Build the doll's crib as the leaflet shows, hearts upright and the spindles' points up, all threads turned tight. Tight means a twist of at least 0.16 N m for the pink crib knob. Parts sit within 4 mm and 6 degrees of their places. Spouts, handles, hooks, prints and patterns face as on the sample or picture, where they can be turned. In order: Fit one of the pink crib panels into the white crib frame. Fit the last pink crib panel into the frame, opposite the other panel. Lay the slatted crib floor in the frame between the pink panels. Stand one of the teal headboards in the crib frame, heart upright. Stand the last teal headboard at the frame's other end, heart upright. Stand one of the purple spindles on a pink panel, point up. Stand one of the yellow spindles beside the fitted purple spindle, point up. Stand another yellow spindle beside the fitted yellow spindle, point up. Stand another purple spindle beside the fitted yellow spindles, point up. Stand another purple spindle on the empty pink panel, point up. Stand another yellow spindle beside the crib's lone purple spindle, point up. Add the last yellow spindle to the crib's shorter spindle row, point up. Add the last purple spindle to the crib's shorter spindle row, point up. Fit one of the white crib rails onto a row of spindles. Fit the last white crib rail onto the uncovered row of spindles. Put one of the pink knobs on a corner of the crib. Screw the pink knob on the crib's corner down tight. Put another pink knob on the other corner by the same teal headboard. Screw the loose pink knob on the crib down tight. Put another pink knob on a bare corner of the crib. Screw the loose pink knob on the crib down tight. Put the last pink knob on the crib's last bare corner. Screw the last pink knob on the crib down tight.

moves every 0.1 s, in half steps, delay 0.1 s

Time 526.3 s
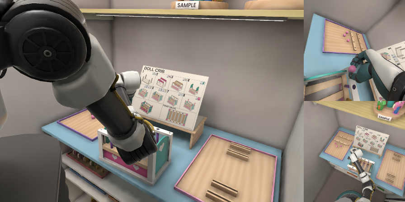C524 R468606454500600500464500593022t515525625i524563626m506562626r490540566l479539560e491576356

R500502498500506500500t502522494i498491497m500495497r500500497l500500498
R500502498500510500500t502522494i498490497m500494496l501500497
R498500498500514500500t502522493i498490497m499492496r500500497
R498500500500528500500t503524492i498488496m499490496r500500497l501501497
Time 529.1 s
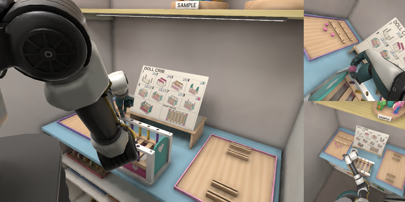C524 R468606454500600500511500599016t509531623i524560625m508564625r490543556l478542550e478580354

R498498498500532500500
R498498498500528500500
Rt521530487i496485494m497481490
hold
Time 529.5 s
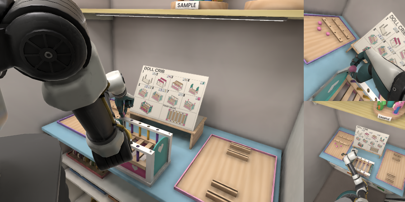C524 R467606454500600500525500597016t508531623i524560625m508564625r490543556l478542550e474581354

hold
R498498498502520500500m500483492
R498498498502534500500
R498498498502530500500
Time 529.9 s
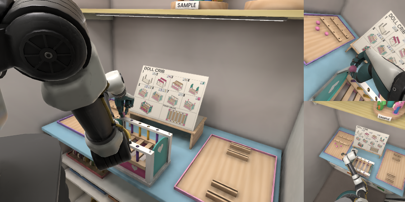C524 R468606454500600500531500595016t508531623i524560625m504563625r490543556l478542550e472581355

R498500498500516500500
hold
hold
R498498498500520500500i497483493m500483492
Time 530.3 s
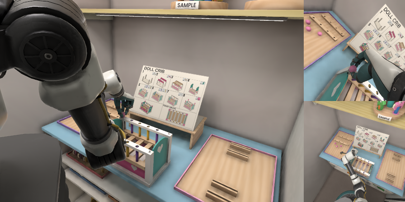C524 R468606454500600500539500592016t508531623i524561625m505563625r490543556l478542550e470581355

R498498498500534500500
R496500499502530500500
hold
R497498496t523530487m498482491
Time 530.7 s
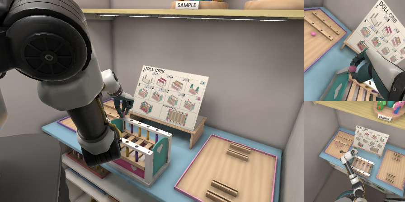C524 R468606454500600500552500585015t506531623i525559625m507563625r490543556l478542550e467580356

hold
hold
Rt513516496i497492497m501492497
Rt499500500i500499500m502500500
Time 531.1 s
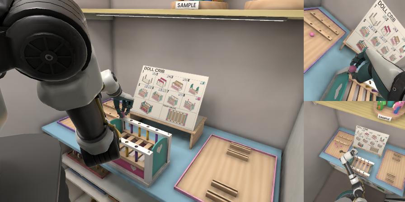C524 R467606454500600501552499585014t506531623i525560625m503561624r490543556l478542550e467580356

R498500498t500498500i500502500m501503501
R498500498t501496500i500504500m501505500
Rt504490500i501512500m501511500r500499502l500499501
Rt508489501i499513500m502512500r500497503l501498505
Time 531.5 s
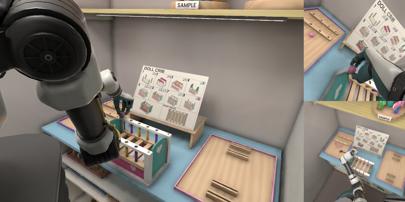C524 R467605454500600501553499585021t506528623i525563625m505565625r490543556l478542550e466580356

Rt507493501i499509500m501506500r500498506l500499504
Rt506498501r500499504l501498504
Ri499500500r500500503l500499504
Rr500501504l501499504
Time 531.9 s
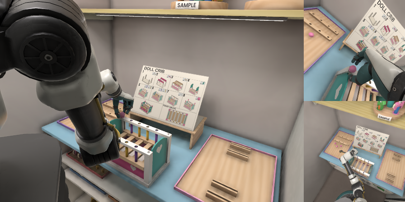C524 R467605454500600501554499584039t514520624i524574625m506574625r490541561l478539555e466580356

Rl500501503
Rr500500502l501500502
Rr500500502l500500501
Rr500499501
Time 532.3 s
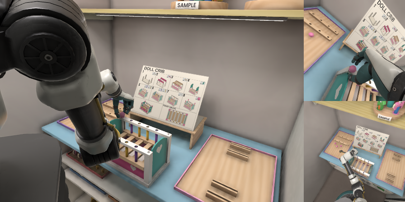C524 R467605454500600501554499584039t514520624i524573625m506573625r490540566l478539559e466580356

Rr500499501
hold
hold
hold
R500502498
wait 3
R498478500
R494458501500496500500
R479456505500482498500
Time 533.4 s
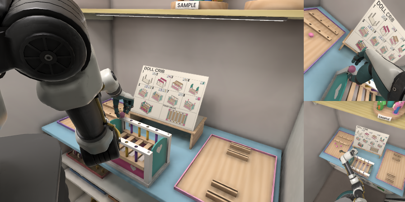C524 R467602454500600501553499585038t514520624i524573625m506573625r490540566l478539559e466580358

R463474509502470498500
R454496515502462498500
R454508515502462500500
R462518514502468500500
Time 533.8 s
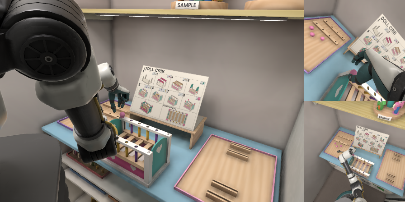C524 R460599457501600501533498594038t514520624i524573625m506573625r490540566l478539559e464579359

R471520510502476500500
R482514505
R490506501500494500500
hold
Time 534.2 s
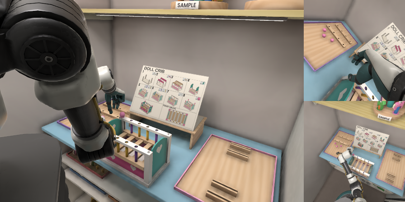C524 R456602458501600502522498598038t514520624i524573625m506573625r490540566l478539559e462579358

hold
hold
B502500500
B507500500
R498502498 B515499500
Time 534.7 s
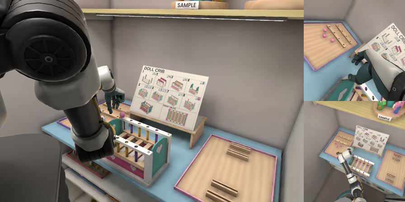C524 R456602459501600502522498598038t514520624i524573625m506573625r490540566l478539559e462579360

B523499500
B531498500
B537498500
B542498501
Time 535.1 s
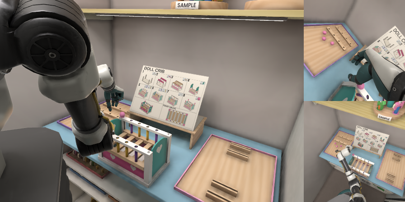C524 R453601469501600502522498598038t514520624i524573625m506573625r490540566l478539559e459579371

B544498501
B547498501
B547498500
B546498500
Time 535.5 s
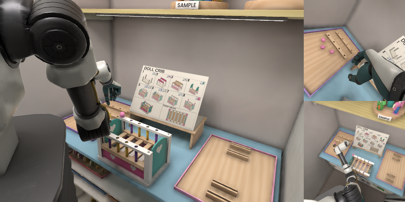C524 R446602487501600502522498598038t514520624i524573625m506573625r490540566l478539559e453579390

B543498500
B540498500
B534498500
B528499501
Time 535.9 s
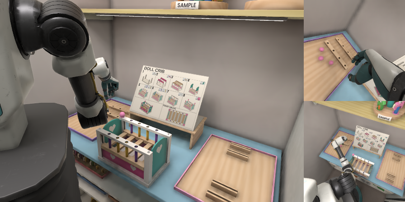C524 R441602505501600502522498598038t514520624i524573625m506573625r490540566l478539559e448579406

B521499501
B512499500
hold
hold
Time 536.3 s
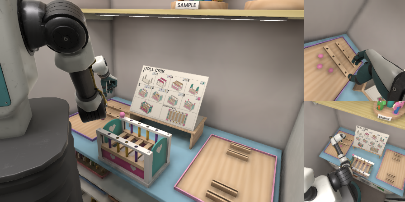C524 R438602512501600502522498598038t514520624i524573625m506573625r490540566l478539559e446579412

hold
hold
hold
hold
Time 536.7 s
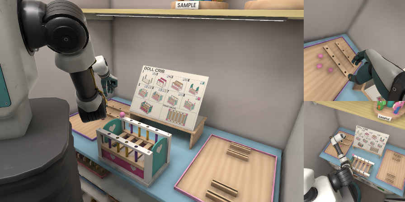C524 R439602511501600502522498598038t514520624i524573625m506573625r490540566l478539559e446579411

hold
R498502498500498500500
R488514502500492500500
R480528505500484500500
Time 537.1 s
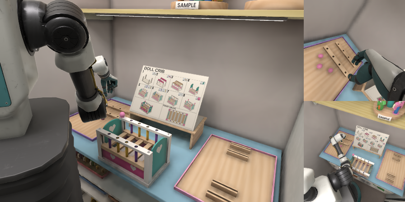C524 R438602512501600502520498598038t514520624i524573625m506573625r490540566l478539559e446579411

R471546508500472500500
R469558508500466500500
R471564508500462500500
R473566506500462502500
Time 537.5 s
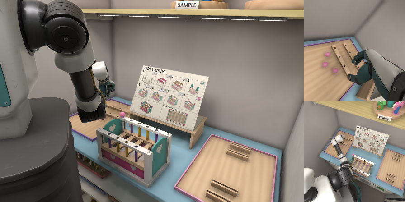C524 R433613514501600501499499600038t514520624i524573625m506573625r490540566l478539559e445580411

R477566505498462502500
R478566503498462500500
R480564505500464500500
R484562502500468500500
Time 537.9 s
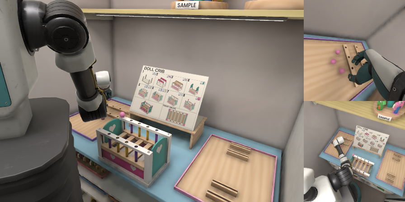C524 R429625515500600500473500596038t514520624i524573625m506573625r490540566l478539559e446579413

R488554502500476500500
R492544501500484500500
R494526501500492500500
hold
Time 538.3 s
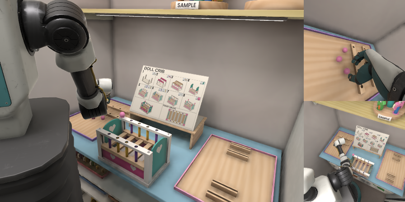C524 R427634515500600500462500592038t514520624i524573625m506573625r490540566l478539559e446577415

hold
hold
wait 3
R499524496
R501546494
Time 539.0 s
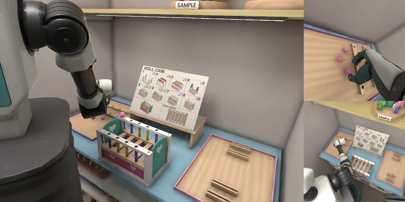C524 R427635515500600500461500592038t514520624i524573625m506573625r490540566l478539559e445577415

R501556494
R500546498
R498528498
hold
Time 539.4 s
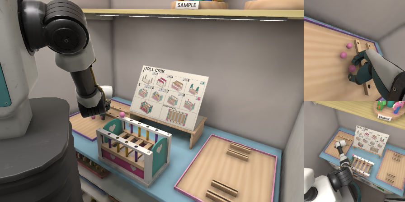C524 R427644515500600500461500592038t514520624i524573625m506573625r490540566l478539559e444576416

hold
hold
Rt501505500i500496500m500496500
hold
Ri500496500
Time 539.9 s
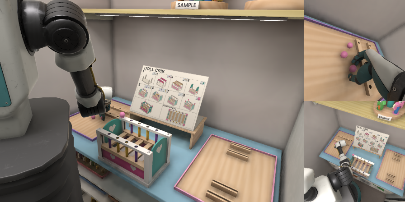C524 R427644515500600500462500592032t515523624i524571625m506571625r490540566l478539559e444576416

Rt500504500i500496500m500496500
Rt500504500i500496500m500496500
Ri500496500
Rt500504500i500496500m500496500
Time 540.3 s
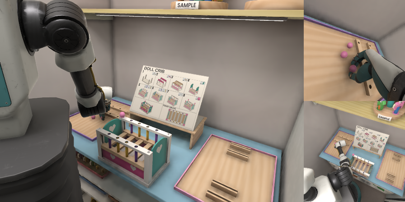C524 R427644515500600500462500592024t515528624i524566625m506566625r490540566l478539559e444576416

Rt500504500i500496500m500496500
Rt500499500i500496500m500499500
Rt500503499i500499500
Rt500509498i499497499m500497499r500500499l501500499
Rt501513497m500496499r500500497l501500497
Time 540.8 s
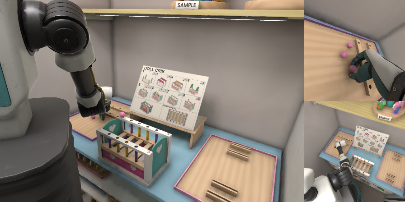C524 R427644515500600500462500592022t515528624i524564626m506565625r490540566l478539559e444576416

Ri499496498m500495498
Ri499494498m500494498r500500497
Rr500500497l501500497
hold
